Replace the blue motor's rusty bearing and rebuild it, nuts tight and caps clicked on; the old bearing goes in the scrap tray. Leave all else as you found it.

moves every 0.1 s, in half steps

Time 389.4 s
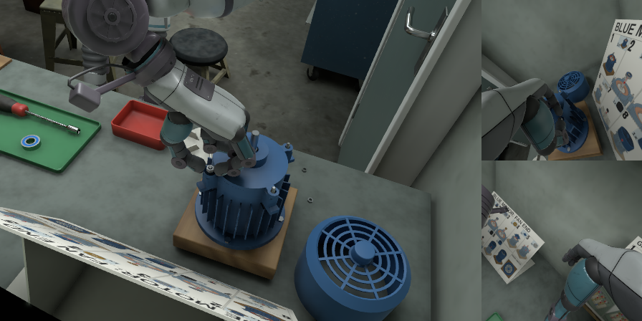C547 R408568360500600501496501400119t521486652i530630654m506630655e309550432 L505613346507600500401507511002t523458633i527426635m509446586e553522422

L506490501502588506500m499500506e573468556
L508494504504606509500e589470576
L507496503504612509500e596478589
L506500501506610508500m500500501
L503502498506602508500e569492579
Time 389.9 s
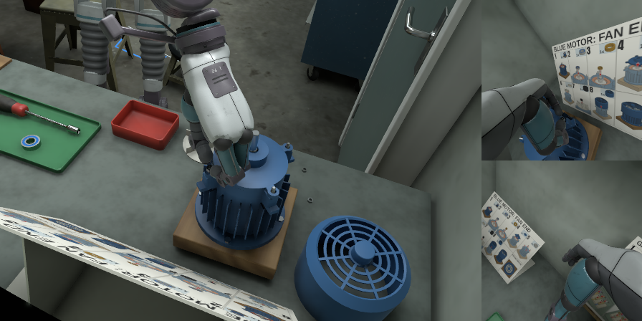C547 R408568361500600501496501400119t521486652i530630654m506630655e309551432 L506612347502600501450500586002t524458633i527426635m508446592e573516440

L502498496506590508500
L500498497505576506500
L502502499504568505500e518486524
L502498499505564504500e508472511
L500498497504560502500
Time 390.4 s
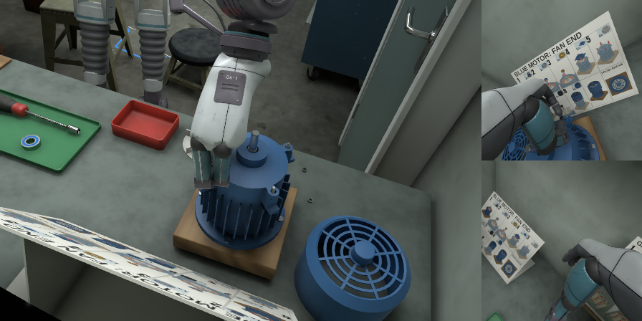C547 R408568360500600500496500400119t521486652i530630654m506630655e309550432 L506612346502600506519494598002t524458633i527426635m508446592e580511449

L500504497504554502500
L502500496502550503500
L500502497502546503500e496504495
L499506498501538502500
L500504497501522502500
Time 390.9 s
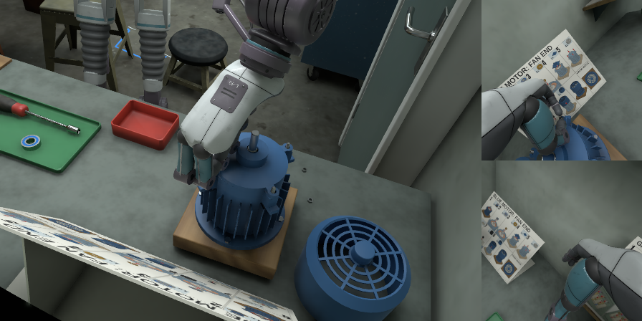C547 R408568360500600501496501400119t521486652i530630654m506630655e309551432 L506613346505600506560492580001t525458633i527426635m508446592e580512448

hold
hold
hold
Lt498499500i500501500
L504504499t498496500i500505500
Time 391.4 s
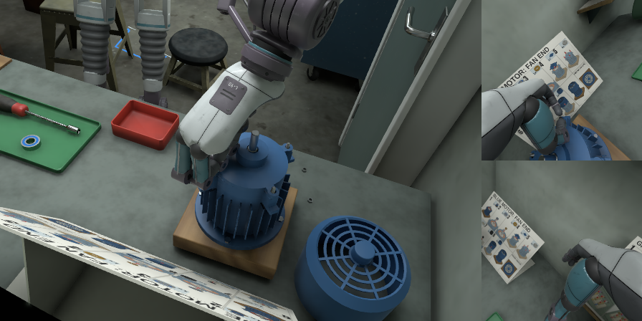C547 R408568360500600501496501400119t521486652i530630654m506630655e309551432 L506613346505600506562492578000t526456633i527426635m508446592e580512448

hold
Lt499496500i501505500
L503502500500500500500t499502500i500501499
Lt500498498i501503498m500499499
Lt500495497i501506496m500500497
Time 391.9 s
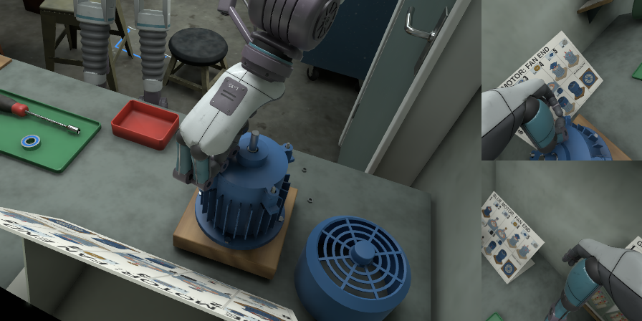C547 R408568360500600501496501400119t521486652i530630654m506630655e309551432 L506613346505600506562492578000t525454633i527429635m508446592e580512448

Lt500493497i501508496m500500496
Lm500500496
Lm500500496
Lm500500496
L503502500500494500500i502509496m501500496
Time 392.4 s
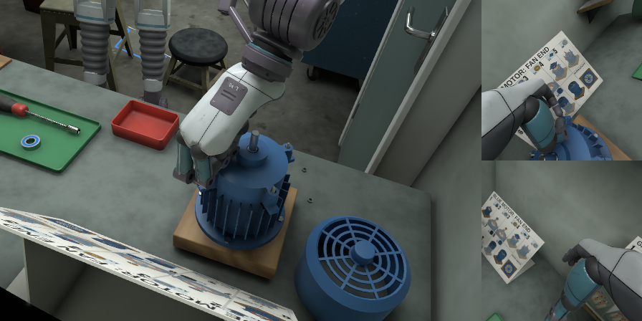C547 R408568360500600501496501400119t521486652i530630654m506630655e309551432 L506613346505600506562492578000t525453633i527428635m508446585e580512448

L503502500500484500500e505504506
L504502502498468501500m500500496e511516515
L504502502498454501500
L504504502498448501500t501493496m500500497
L504504502496444501500m500499498
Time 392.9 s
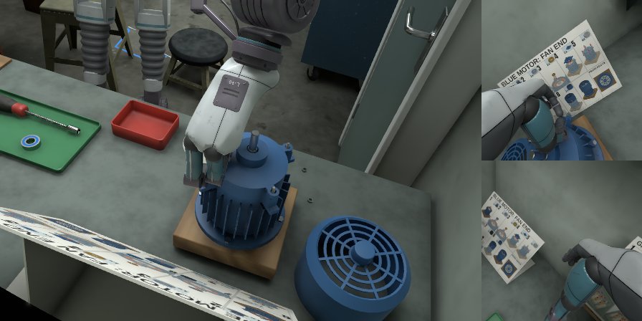C547 R408568360500600501496501400119t521486652i530630654m506630655e309550432 L506613346502600506530494595000t525453633i528429636m509446580e581514450

L502504503496438501500
L501502502494434499500
L501502502494432499500
L501502502493422497500e474510464
L498502501492410496500
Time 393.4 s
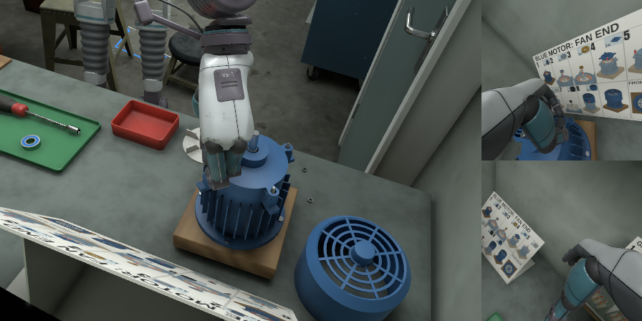C547 R408568360500600501496501400119t521486652i530630654m506630655e309550432 L506613347499600501465499594000t525454633i528429636m509445579e579517446

L497502500493400493500e439510428
L496502498494390492500
L496502498496390491500e407518412
L493502497497402490500
L495502496500420490500
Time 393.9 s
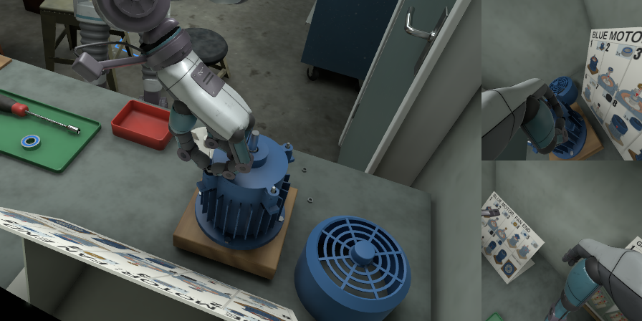C547 R408568360500600501496501400119t521486652i530630654m506630655e309550432 L506613347505600497404506527000t524455633i528430636m509445579e560522428

L496502495503440493500e440518454
L498502497502460496500
L498502497
hold
hold
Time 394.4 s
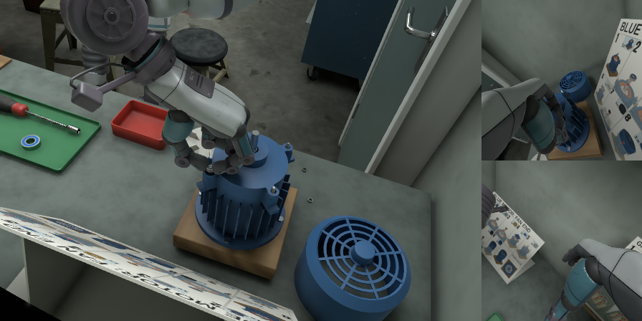C547 R408568360500600501496501400119t521486652i530630654m506630655e309550432 L505613347507600499400507504000t523454633i528430636m509445579e552525422

hold
Lt502495498i500504498
Lt500499500i500501500
Lt500501500i500499500
hold
